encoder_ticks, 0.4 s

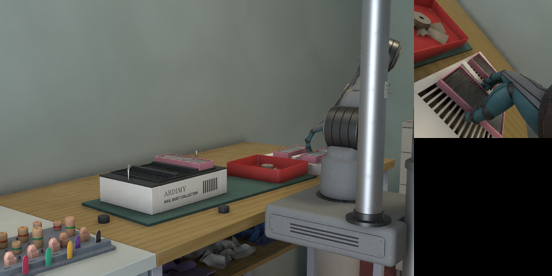R joints 90 43 34 86 17 42 -78, 356 -410 54, 1 0 -100, 100 0 1, 63, tips 13 2 105, 18 77 105, 3 76 105. Torso joints 457. Base. Camera -517 1225 385, 63 -76 -15, -77 -63 -1
3076,2533,2439,3025,2243,2530,1157,63,13,2,105,18,77,105,3,76,105,457,0,0,2048

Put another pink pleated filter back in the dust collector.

3072,2536,2435,3024,2239,2529,1160,51,12,7,105,18,70,105,3,71,105,457,0,0,2048
